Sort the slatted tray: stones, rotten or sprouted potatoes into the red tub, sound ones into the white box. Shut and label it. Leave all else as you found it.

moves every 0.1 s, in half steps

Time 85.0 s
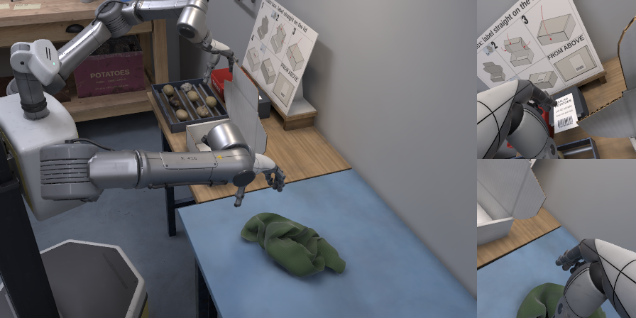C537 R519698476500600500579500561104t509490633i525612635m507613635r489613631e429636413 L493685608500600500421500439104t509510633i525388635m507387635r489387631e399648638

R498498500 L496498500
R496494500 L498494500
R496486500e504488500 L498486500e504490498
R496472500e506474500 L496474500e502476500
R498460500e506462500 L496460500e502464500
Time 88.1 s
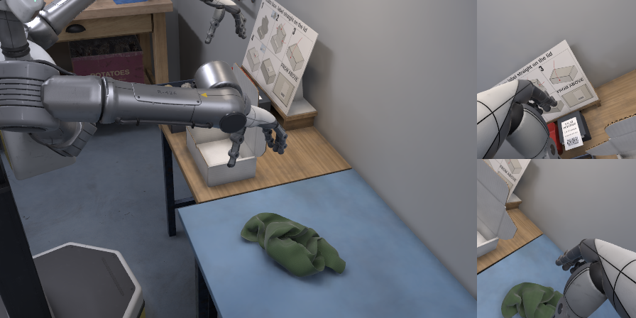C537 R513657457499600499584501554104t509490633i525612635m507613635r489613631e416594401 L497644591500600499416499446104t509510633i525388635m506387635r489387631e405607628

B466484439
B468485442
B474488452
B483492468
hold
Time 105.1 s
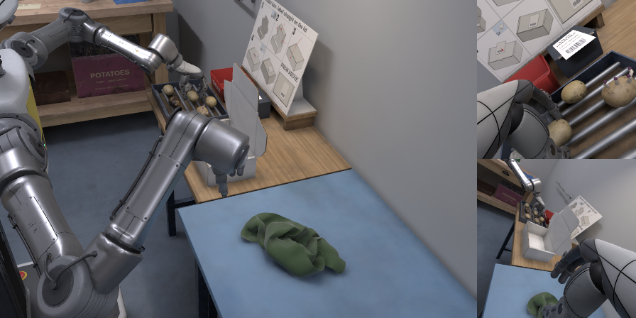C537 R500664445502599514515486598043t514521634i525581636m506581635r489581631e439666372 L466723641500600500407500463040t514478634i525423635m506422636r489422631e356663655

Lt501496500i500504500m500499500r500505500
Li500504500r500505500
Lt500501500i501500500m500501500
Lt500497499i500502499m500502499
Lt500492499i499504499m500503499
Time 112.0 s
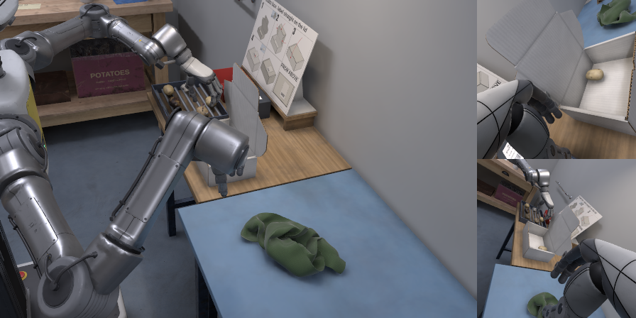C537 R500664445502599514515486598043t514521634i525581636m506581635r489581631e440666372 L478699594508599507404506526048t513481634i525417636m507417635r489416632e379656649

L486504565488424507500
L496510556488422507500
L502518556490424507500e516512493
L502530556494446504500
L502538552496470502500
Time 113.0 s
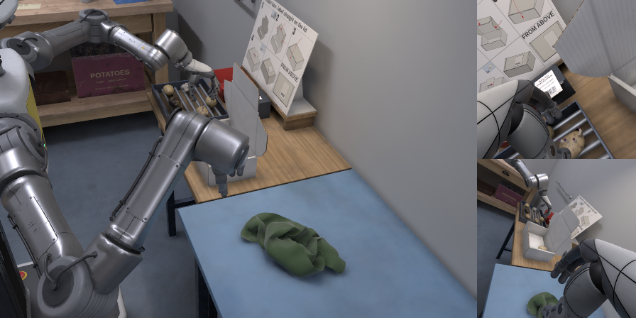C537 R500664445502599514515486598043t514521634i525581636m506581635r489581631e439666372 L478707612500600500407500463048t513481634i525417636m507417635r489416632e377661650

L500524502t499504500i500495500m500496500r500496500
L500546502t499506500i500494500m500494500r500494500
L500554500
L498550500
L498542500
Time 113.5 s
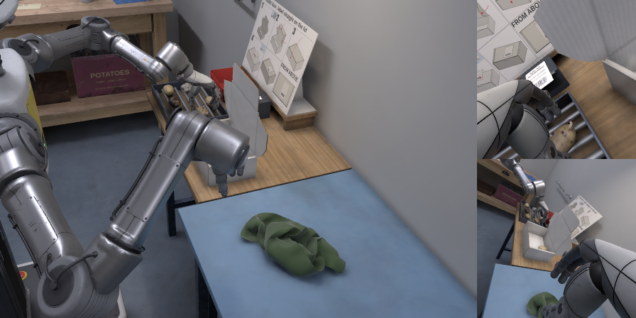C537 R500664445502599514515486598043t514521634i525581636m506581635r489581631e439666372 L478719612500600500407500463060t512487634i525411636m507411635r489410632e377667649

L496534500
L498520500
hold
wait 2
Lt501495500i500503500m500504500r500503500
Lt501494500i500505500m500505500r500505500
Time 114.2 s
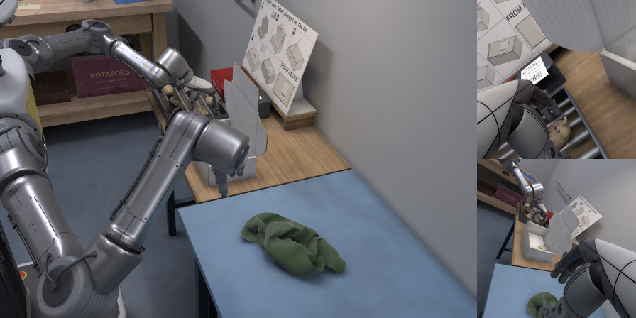C537 R500664445502599514515486598043t514521634i525581636m506581635r489581631e439666372 L478723612500600500407500463058t513486634i525412636m507412635r489411632e377671649

Lt501494500i500505500m500505500r500505500
Lt501496500i500505500m500505500r500505500
Lt501496500i500505500m500505500r500505500
Li500505500m500505500r500505500
Lt501496500i500505500m500505500r500505500
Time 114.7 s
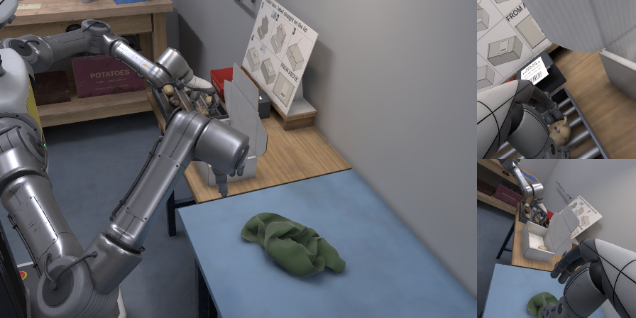C537 R500664445502599514515486598043t514521634i525581636m506581635r489581631e439666372 L478723612500600500407500463042t514479634i525420636m507420635r489419632e377671649

Lt501496500i500505500m500505500r500506500
Lt500501500i500505500m500505500r500506500
Li500506500m500502500r500506500
Lt500496499i500502499r500505500
Lt501490498i500502499m500501499
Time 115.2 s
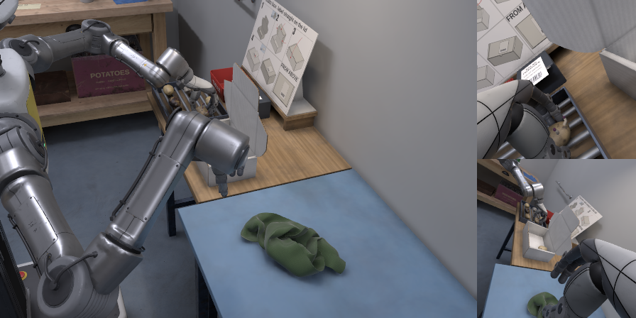C537 R500664445502599514515486598043t514521634i525581636m506581635r489581631e439666372 L478723612500600500407500463037t514479634i525427636m507425636r489428632e377671649

Lt501487498i499504499m500503499
Lt501488498i499506499r500503499
L496474500t500489499i499507499m500504499r500504499e504480502
L498428502t500489498e504452506
L501404512t500489498
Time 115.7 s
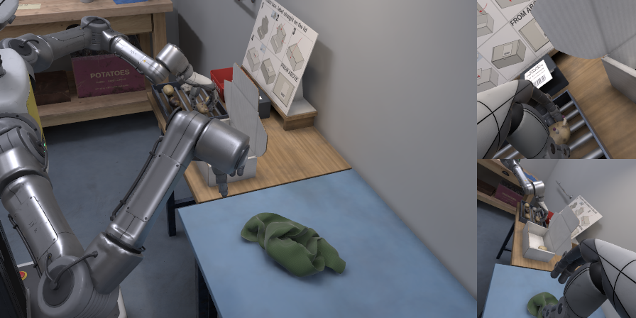C537 R500664446502599514515486598043t514521634i525581636m506581635r489581631e439666372 L478716612500600500407500463035t514477634i525427635m507425635r489428632e377666650

L508410530t500488498
L518436559t500488498
L530466592t500488498
L538486614t500488498
L541496624t500488498
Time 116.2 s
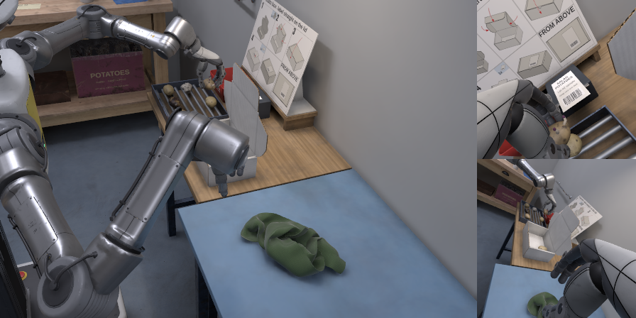C537 R500664445502599514515486598043t514521634i525581636m506581635r489581631e439666372 L484702630499600499407499463035t514477634i525427635m507425635r489428632e376657651

L541498628t500488498
L541498630502498498500t500488498e527494490
L541500628t500488498
L541500624t500488498
L533516604502498498500t500488498
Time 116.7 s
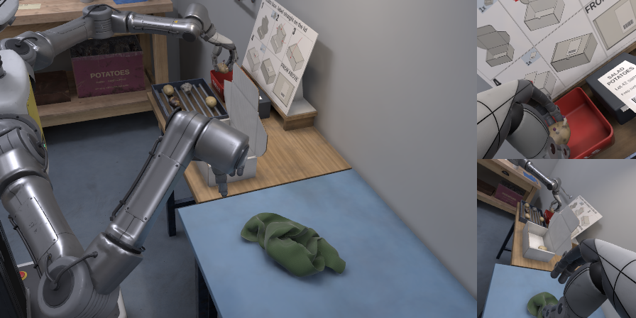C537 R500664446502599514515486598043t514521634i525581636m506581635r489581631e439666372 L496702664499600499407499463035t514477634i525427635m507425635r489428632e384656648

L523542575t500488498
L513570543t500488498
L503590518t500488498i500505499
L498590504t499488498
L498570498t499488498
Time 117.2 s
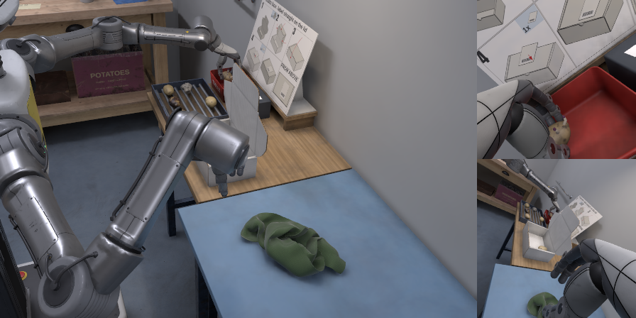C537 R500664446502599514515486598043t514521634i525581636m506581635r489581631e439666372 L499720675499600499408499462035t514477634i525427635m507425635r489428632e390666643

L498540498t499488498
L496516498t499488498
Lt499488498e504498496
Lt499488498
L498502500t499488497
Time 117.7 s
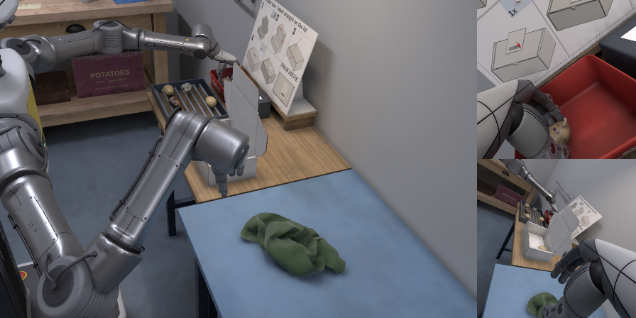C537 R500664445502599514515486598043t514521634i525581636m506581635r489581631e439666372 L499725675500600500408500462035t514477634i525427635m507425635r489428632e390668643

Lt499488497
Lt499488497
Lt499494499i500503499m500502499r500502499
Lt500500501i500501500m500501500r500501500
Li500499500m500499500r500499500
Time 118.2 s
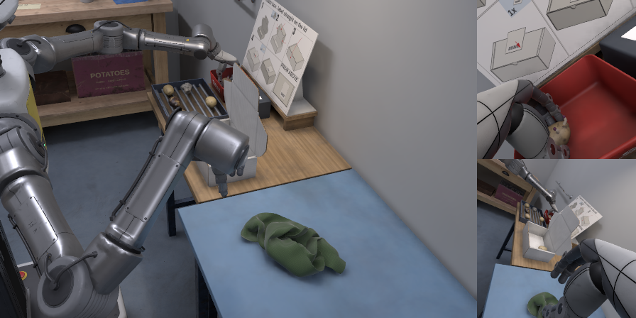C537 R500664445502599514515486598043t514521634i525581636m506581635r489581631e439666372 L499726675500600500408500462036t514478634i525427635m507425635r488429631e390668643

Lt500501500
Li500498500m500498500r500498500
Li500498500m500498500r500498500
Lt499504500i500495500m500495500r500495500
Li500492500m500493500r500491500
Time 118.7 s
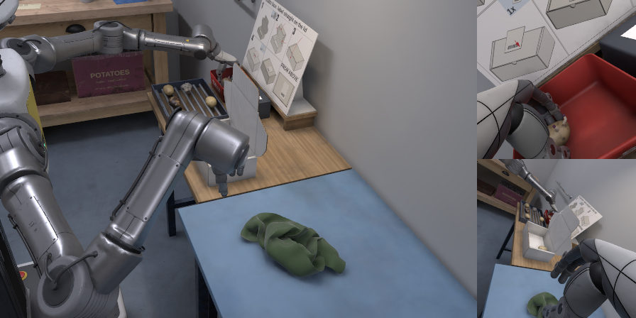C537 R500664446502599514515486598043t514521634i525581636m506581635r489581631e439666372 L499726675500600500408500462041t514480634i525423636m507422635r488425632e390668643

Lt500502500m500492500r500491500
hold
Lm499496500
hold
L498492500m499499500
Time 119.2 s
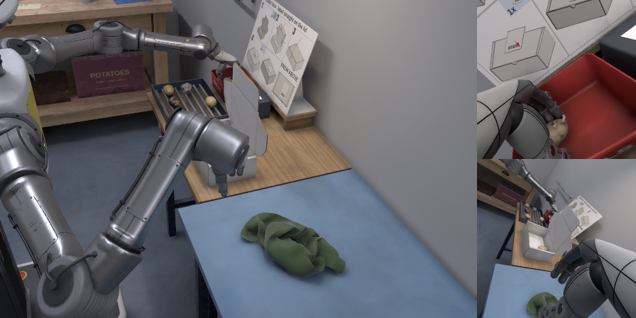C537 R500664446502599514515486598043t514521634i525581636m506581635r489581631e439666372 L499726675500600500408500462050t513482634i525417636m506414635r488416632e390668643

L498484500
L498456500m500501500
L498416500
L483398493m501502500
L461410483
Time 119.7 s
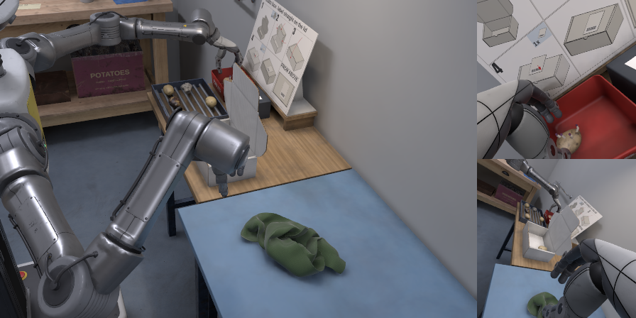C537 R500664445502599514515486598043t514521634i525581636m506581635r489581631e439666372 L498709674500600500408500462049t513482634i525417636m506416635r488416632e388661645

L430440473e426462537
L401468461m500501500
L378488450498502500500
L370494445
L380508448
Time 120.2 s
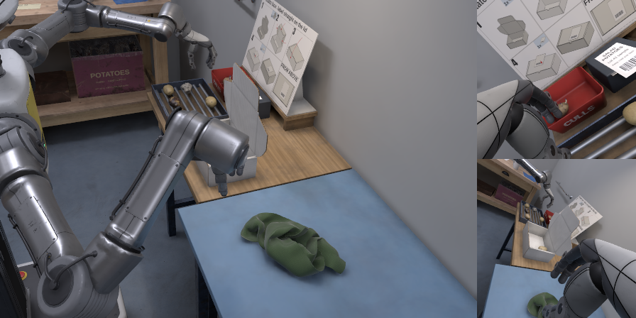C537 R500664446502599514515486598043t514521634i525581636m506581635r489581631e439666372 L470702662502600501407502462049t513482634i525417636m507417635r488416632e359653655

L405530458
L440534472
L471522488
L492508497498502502500
L498500498
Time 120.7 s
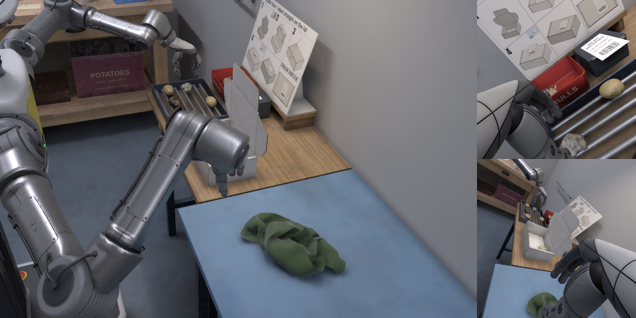C537 R500664446502599514515486598043t514521634i525581636m506581635r489581631e440666372 L459707657501600500407501463049t513482634i525417636m507417635r488416632e346652657

hold
L498512500t500503500i499497500m500497500r500497500
L498538500t499504500i499496500m500495500r500496500e508514499
L498552500m500496500
L498550500i500498500
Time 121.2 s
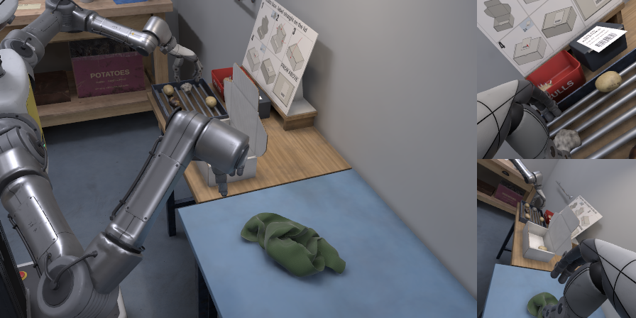C537 R500664446502599514515486598043t514521634i525581636m506581635r489581631e439666372 L459715657500600500407500463056t513485634i524413636m507412635r488412632e346654657

L498546500
L498540498
L498530498
hold
hold
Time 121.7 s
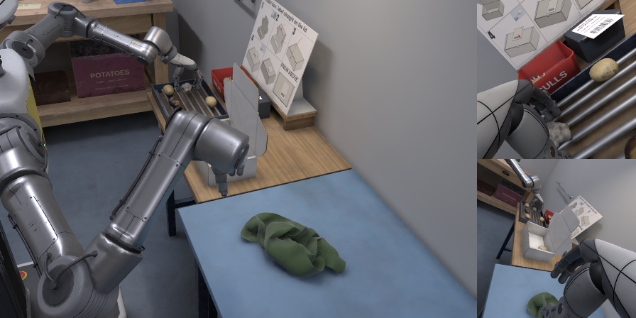C537 R500664446502599514515486598043t514521634i525581636m506581635r489581631e439666372 L459723657500600500407500463057t513486634i525412636m507412635r488412632e347659657

hold
Lt501496500i500503500m500504500r500504500
Lt501494500i500505500m500505500r500505500
Lm500505500r500505499
Lt501496500i500505500m500505500r500506499
Lt501496500i500505500m500505500r500505500
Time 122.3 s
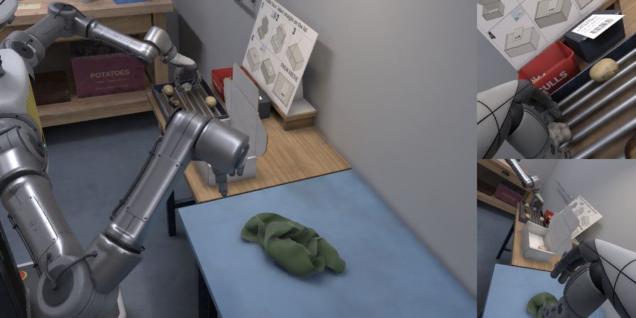C537 R500664446502599514515486598043t514521634i525581636m506581635r489581631e439666372 L459723657500600500407500463044t514479634i525419636m507419635r488420631e347659657

Lt501496500i500505500m500505500r500505500
Lt501496500i500506500m500505500r500505500
Lt501496500i500506500m500505500r500505500
Lt501496500i500506500m500501500r500505500
Lt500501500i500506500r500505500
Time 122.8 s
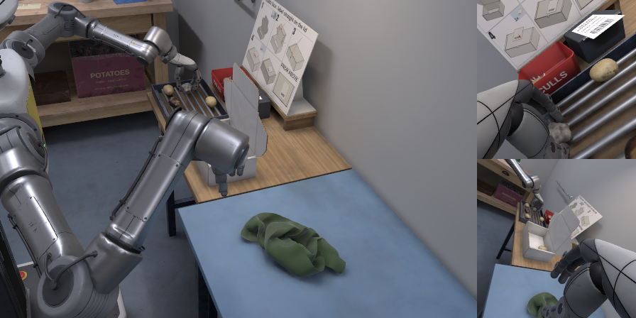C537 R500664446502599514515486598043t514521634i525581636m506581635r489581631e439666372 L459723657500600500407500463033t514475634i525428636m507423636r488427631e347659657

Lt500501500i500506500r500505500
Li500506500r500505500
Lt500498500i500501500r501500500
Lt501493499i500502499m500502499r500501500
Lt501488498i500504498m500503499
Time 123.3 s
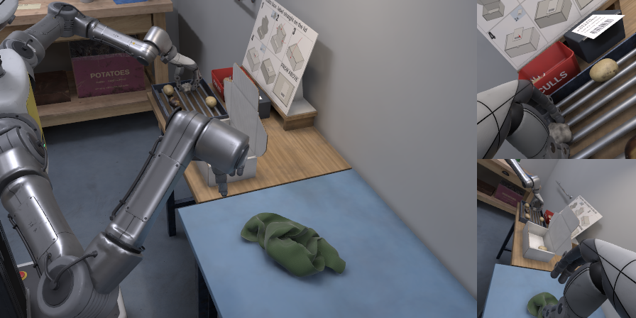C537 R500664446502599514515486598043t514521634i525581636m506581635r489581631e439666372 L459723657500600500407500463031t514475634i525431636m507424635r489430632e347659657

Lt501487497i499507498m500504499r500502499
L498474500t501488497r500503499
L498430500t501490498
L508406499t500491498i499505498r500502499
L526410496t500491498
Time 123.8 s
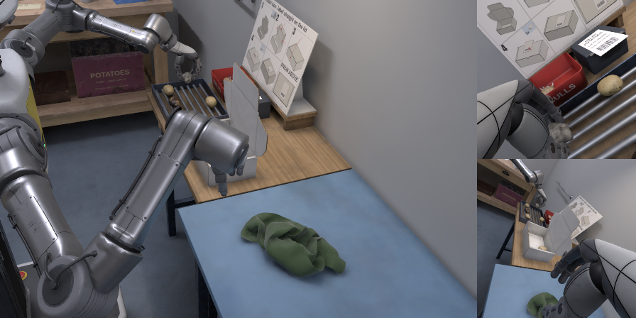C537 R500664446502599514515486598043t514521634i525581636m506581635r489581631e439666372 L461709657501600500407501463030t514475634i525432635m507425635r488431631e347654657

L556434496t501489498i499506498
L590462496t501488498e593508488
L612484494500498500500t501487497r500501500e617518478
L624494492t501487497m500504499e632522467
L624500492t501488497e633522457
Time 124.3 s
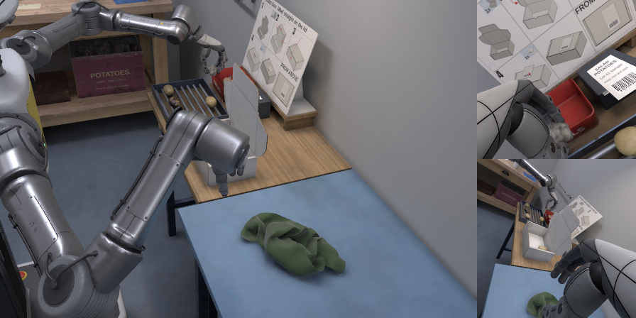C537 R500664446502599514515486598043t514521634i525581636m506581635r489581631e439666372 L488702656499600499407499462030t515474634i525432635m507424635r488430631e371655652

L620500492t500488498e629518447
L600516493502498498500t500488498
L568542495t500488498r501502499
L536572500t500488497
L512590501t500488497
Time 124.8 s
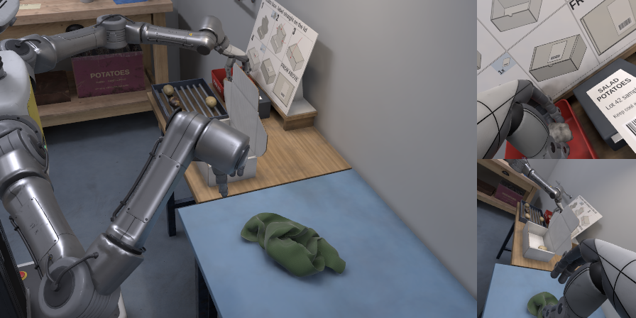C537 R500664445502599514515486598043t514521634i525581636m506581635r489581631e440666372 L508713655499600499408499462030t514474634i525432635m507425635r489430631e395662641

L500586502t500488497
L496568500t500488498r500501500
L496540500t500488498
L496516500t500488498
Lt500488497r500502499
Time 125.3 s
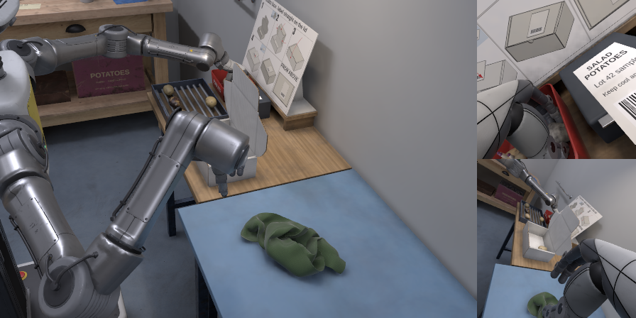C537 R500664445502599514515486598043t514521634i525581636m506581635r489581631e440666372 L508726655500600499408500462030t514474634i525432635m507425635r489430631e395670640

Lt500488497
Lt500488497
Lt500488498r500501500
Lt500488498
Lt500488498
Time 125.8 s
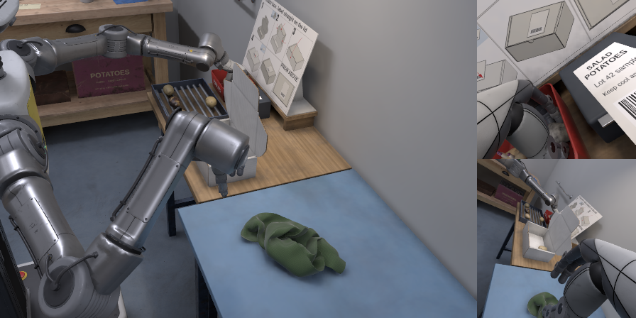C537 R500664445502599514515486598043t514521634i525581636m506581635r489581631e440666372 L508726655500600499408500462030t514474634i525432635m507425635r488430631e395670640

Lt500488498
L498500500t500488497r500502499
Lt500488497
Lt500488497
Lt500491498i500505499m500503499r500501500
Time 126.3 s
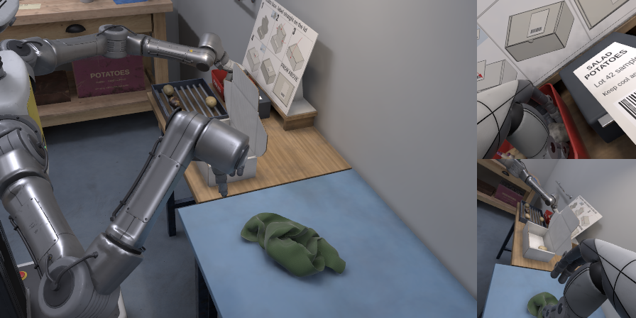C537 R500664445502599514515486598043t514521634i525581636m506581635r489581631e440666372 L508726655500600499408500462030t514474634i525432635m507425635r488430631e395670640

Lt500497500i500502500m500501500
Lt500501500i500499500m500499500r500499500
hold
Li500498500m500499500r500498500
Lt500501500m500499500
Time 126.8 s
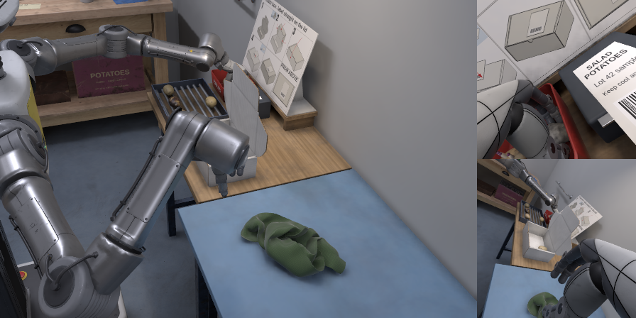C537 R500664445502599514515486598043t514521634i525581636m506581635r489581631e440666372 L508726655500600499408500462033t514476634i525430635m507423635r488429631e395671640

Lt500503500i500497500m500497500r500497500
Lt499506500i500492500m500494500r500492500
Lt500503500i500490500m500495500r500492500
Lr500494500
Lt500499500
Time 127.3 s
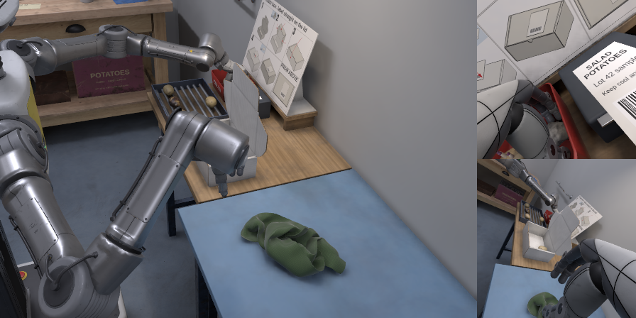C537 R500664445502599514515486598043t514521634i525581636m506581635r489581631e440666372 L508726655500600499408500462045t514480634i525420635m507418635r488420631e395671640

Lt500499500
L498496500
L496486500
L496468500m499498500
L498434500m499499500
L496406498500504500500m500501500
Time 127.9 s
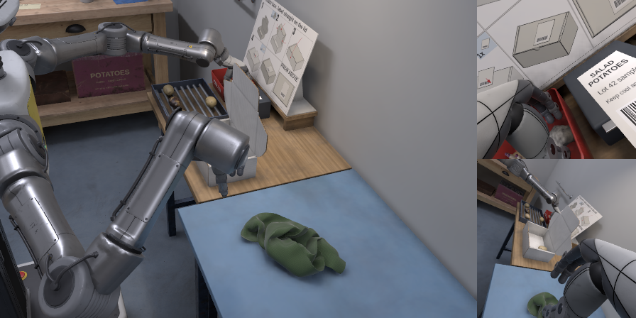C537 R500664446502599514515486598043t514521634i525581636m506581635r489581631e440666372 L508719655500600499408500462045t514479634i525420635m506417635r488419631e395667641

L490412495500520500500m500503500
L483440487500542500500
L473462482500562500500
L464474474500578500500
L462484471500584500500
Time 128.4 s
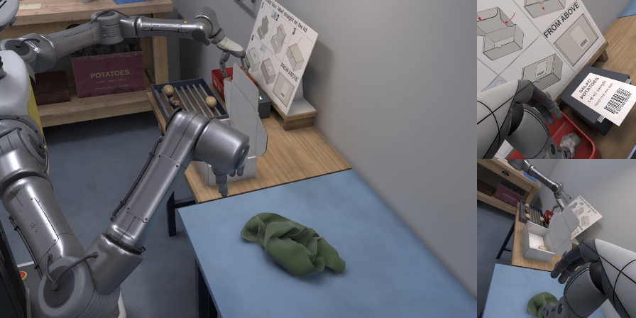C537 R500664446502599514515486598043t514521634i525581636m506581635r489581631e440666372 L503704651500600501400500504044t514479634i525420635m506420635r488419631e390659644

L462490469498584500500
L457494465498586502500
L453496461498586502500e525500484
L453496459498584500500e531498482
L453498461498584502500e542500473
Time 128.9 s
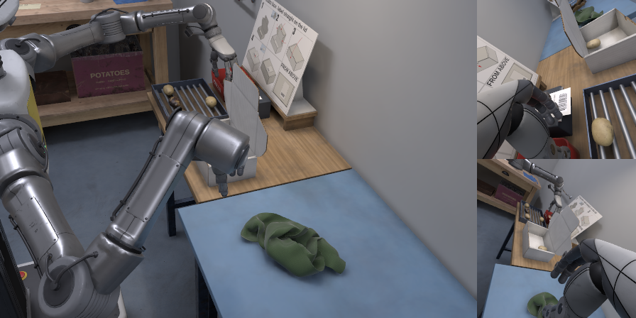C537 R500664446502599514515486598043t514521634i525581636m506581635r489581631e439666372 L492702641501600501432500573044t514479634i525420635m506420635r488419631e392659643

L458504467498586502500e558496464
L466510470498582502500
L468520472498560502500
L468526472498534502500
L475524484500514502500
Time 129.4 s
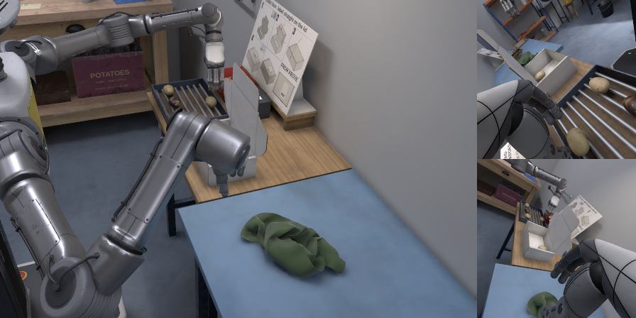C537 R500664445502599514515486598043t514521634i525581636m506581635r489581631e440667372 L483706633501600500486501599044t514479634i525420635m506420635r488419631e398661639

hold
hold
hold
hold
hold
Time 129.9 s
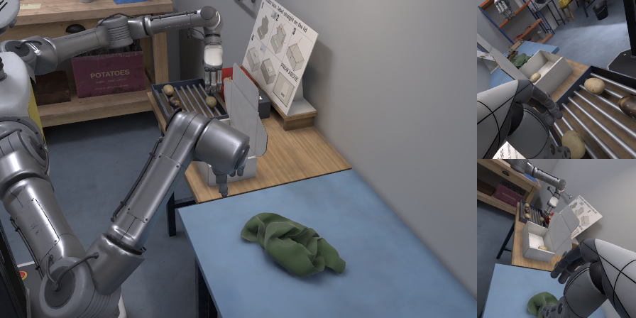C537 R500664445502599514515486598043t514521634i525581636m506581635r489581631e440667372 L482707632500600500488500599044t514479634i525420635m506420635r488419631e398661639

L496524500t500503500i500497500m500497500r500496500e510508493
L496548500t499506500i500493500m500493500r500493500e510516493
L496556500t499509500i500490500m500490500r500490500
L496550500500500500500t498511500i500489500m500489500r501489500
L498540500t499509500i500492500m500492500r501491500
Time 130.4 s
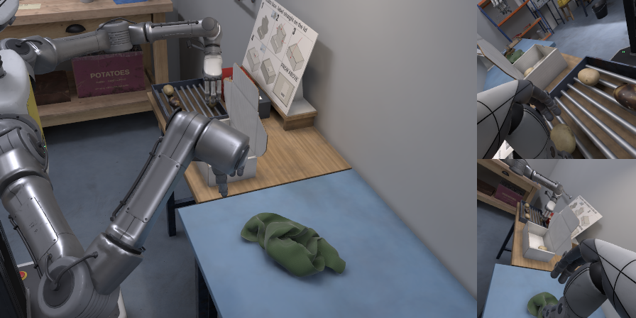C537 R500664446502599514515486598043t514521634i525581636m506581635r489581631e439666372 L482718632500600500488500599062t512488634i525409635m506410635r488409631e398666638

L498534498r500495500
L496520498
hold
hold
L498498500
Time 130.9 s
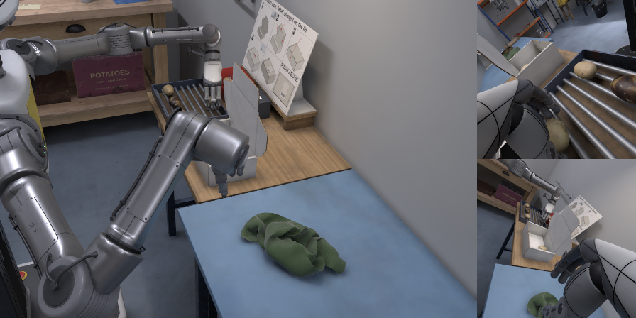C537 R500664445502599514515486598043t514521634i525581636m506581635r489581631e439666372 L482723632500600500488500599072t511494634i525405635m506405635r488404631e398668638

Li500502500m500502500r500502500
Lt501497500i500505500m500505500r500505500
Lr500505500
Lt501497500i500505500m500505500r500505500
Lt501497500i500505500m500505500r500505500
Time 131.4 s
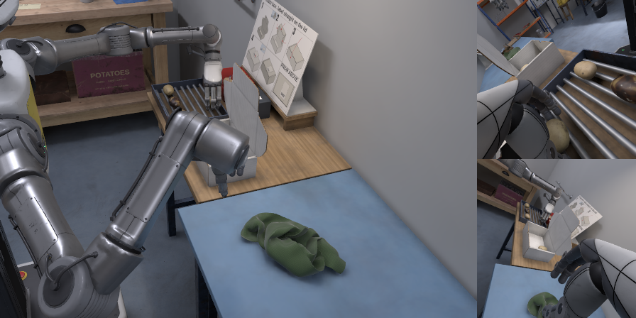C537 R500664445502599514515486598043t514521634i525581636m506581635r489581631e439666372 L482723632500600500488500599063t512491634i525411635m506411636r488410631e398668638

Lt501497500i500505500m500505500r500505500
Lt501496500i500505500m500505500r500505500
Lt501496500i500505500m500505500r500505500
Lt501496500i500505500m500505500r500505500
Lt501496500i500505500m500505500r500505500
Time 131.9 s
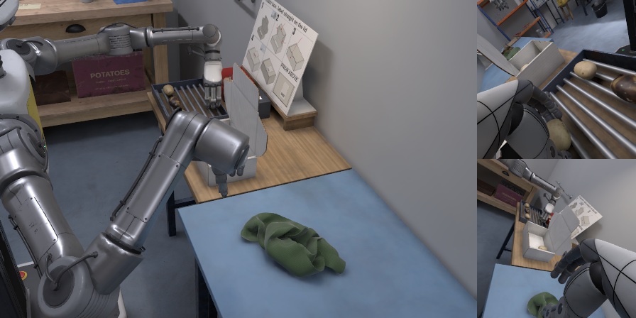C537 R500664445502599514515486598043t514521634i525581636m506581635r489581631e439666372 L482723632500600500488500599050t513485634i525419635m506419636r489418631e398668638

Lt501495500i500505500m500505500r500505500
Lt500500499i500505500m501500500r500505500
Li500505500r500505500
Li500505500m500500499r500505500
Lt500497500i500501499m500502499r500504500
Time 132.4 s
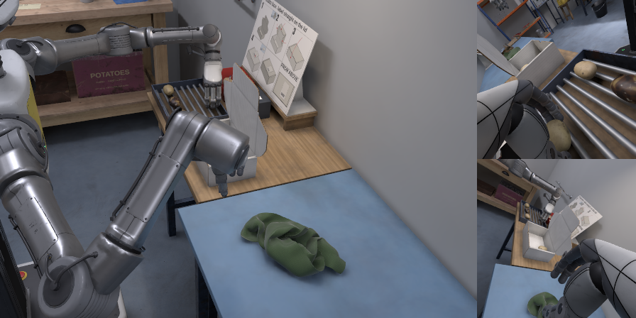C537 R500664445502599514515486598043t514521634i525581636m506581635r489581631e439666372 L482723632500600500488500599047t513486633i525425636m507420635r489426631e398668638

Lt501491500i500502499m500503499
Lt501486500i499504499m500504500
Lt501487499i499506499m500504499
L496492500t501487499i499507499m500506499r500501500
L496452500t501488499r500502500
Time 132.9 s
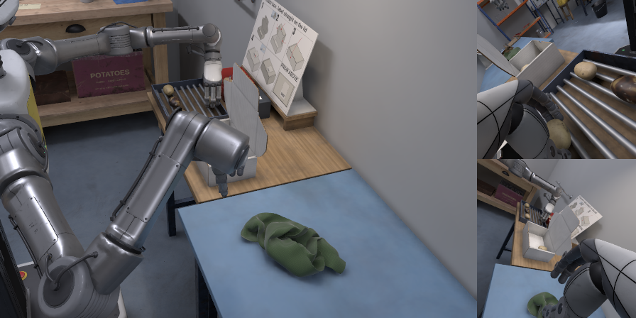C537 R500664446502599514515486598043t514521634i525581636m506581635r489581631e439666372 L482722632500600500488500599044t513483634i525425635m507420635r489427631e398668638

L498410498t501488499
L495396484t501487499
L492408466500500498500t501487498e493460509
L488438437502494496500t501487498e475478518
L484464407501490492500t501487498e462494525
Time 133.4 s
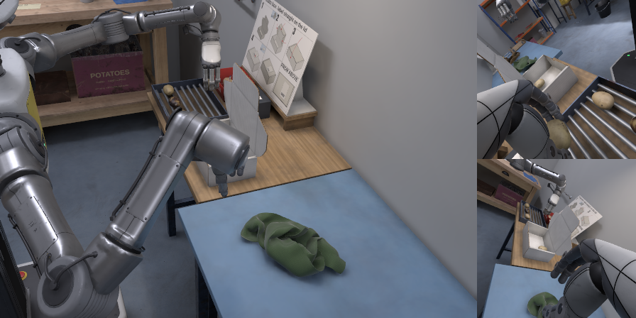C537 R500664445502599514515486598043t514521634i525581636m506581635r489581631e439666372 L481700622502600502485499599044t513483634i525425635m507420636r488428631e394659641

L482484383501488488500t501487498e463506523
L485492373499488488500t501487498e475512514
L497496368499488488500t501487498e498512500
L511500371501486488500t500487499e517512489
L529504372501486486500t500487499e538514475
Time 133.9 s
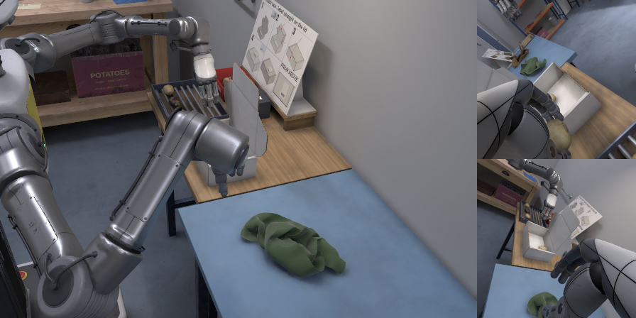C537 R500664445502599514515486598043t514521634i525581636m506581635r489581631e439666372 L481698588513599506473498596044t513483634i525425635m507420636r488428631e390660644

L542508375501486486500t500487499e554512464
L546512385501486484500t500487498
L547520399501486484500t500487498
L539544431t500487498
L534572466500498494500t500487498
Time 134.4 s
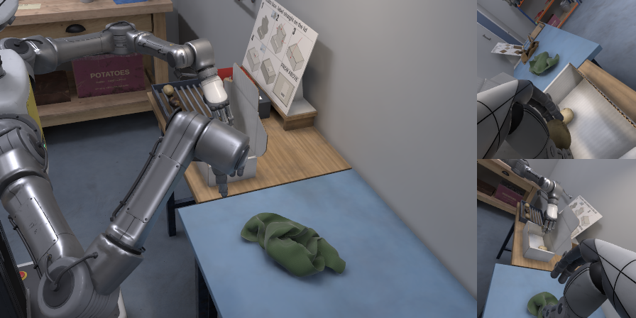C537 R500664445502599514515486598043t514521634i525581636m506581635r489581631e439666372 L494706563521597509463499593044t513483634i525425635m507420636r488428631e404665634

L528592492t500487498
L522594504t500487498
L517578507t500487498
L510556505t500487498
L504528504t500487498
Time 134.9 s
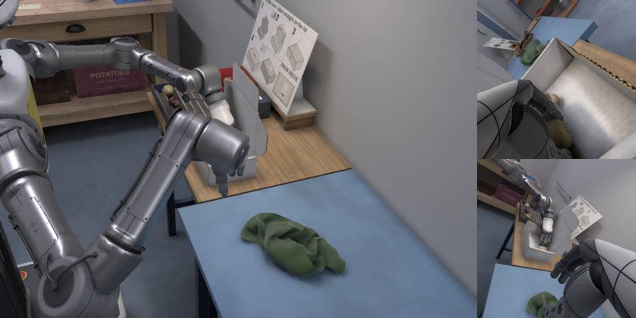C537 R500664445502599514515486598043t514521634i525581636m506581635r489581631e439666372 L499726564522597509463500593044t513483634i525425635m507420636r488428631e406677629

Lt500487498
Lt500487499
Lt500487499
Lt500487498
Lt500487498
